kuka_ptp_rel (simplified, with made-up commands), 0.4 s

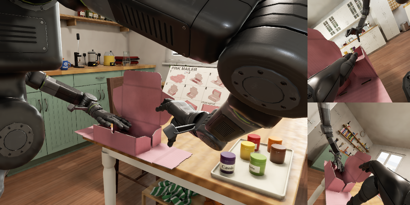R joints 15 69 -56 103 7 35 42, 357 -192 133, 33 66 -68, 35 58 73, 96, tips 15 -12 123, 21 106 124, 4 106 125, -12 107 122, -28 105 102. L joints 42 36 -74 62 139 -58 -103, 401 108 0, -12 -47 -88, -4 88 -46, 26, tips 51 -105 74, 27 -143 96, 5 -150 106, -18 -145 98, -39 -122 85. Torso joints 351. Base. Camera -186 -553 353, 78 58 -22, 60 -80 1

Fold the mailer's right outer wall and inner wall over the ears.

R: PTP_REL {A1 3.95, A2 -8.72, A3 -3.89, A4 -20.05, A5 -8.45, A6 21.17, A7 0.77}
L: GRIP(26.0)
L: SET_thumb({thumb_x -2.3, thumb_y -0.5, thumb_z 0.4})
L: SET_little({little_x -0.1, little_y 1.2, little_z 1.2})
